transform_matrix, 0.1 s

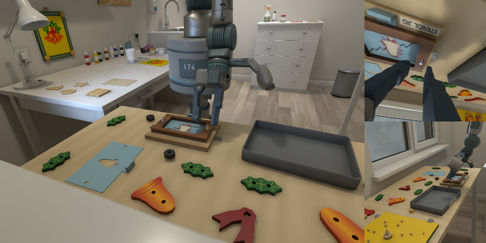R 597 145 62, 54 -2 -84, 12 99 5, 35. Base. Camera 1124 206 340, -85 -24 -47, -25 97 -3
matrix: -0.830 0.122 0.544 0.597 0.131 0.991 -0.022 0.145 -0.542 0.053 -0.839 0.062; gripper: 0.035
base: 0.000 0.000 0.000

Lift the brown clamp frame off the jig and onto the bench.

matrix: -0.829 0.157 0.538 0.596 0.171 0.985 -0.023 0.146 -0.533 0.073 -0.843 0.046
base: 0.000 0.000 -0.001
